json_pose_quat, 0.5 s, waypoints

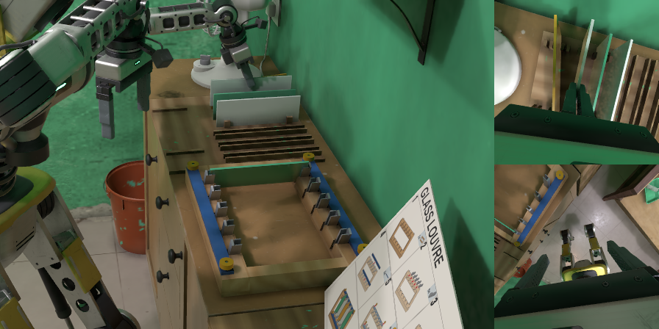R 278 -24 326, 0 0 -100, 0 -100 0, 110. L 224 708 97, 29 22 -93, 60 -80 0, 5. Base. Camera 908 -1083 941, -31 81 -50, 92 38 5
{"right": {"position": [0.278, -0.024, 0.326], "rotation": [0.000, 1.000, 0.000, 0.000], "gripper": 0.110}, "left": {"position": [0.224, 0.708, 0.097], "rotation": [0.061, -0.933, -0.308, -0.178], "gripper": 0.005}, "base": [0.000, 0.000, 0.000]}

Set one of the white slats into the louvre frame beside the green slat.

{"right": {"rotation": [0.000, 1.000, 0.000, 0.001]}, "left": {"position": [0.259, 0.639, 0.169], "rotation": [0.064, -0.933, -0.307, -0.178], "gripper": 0.000}, "base": [0.001, 0.000, 0.000]}
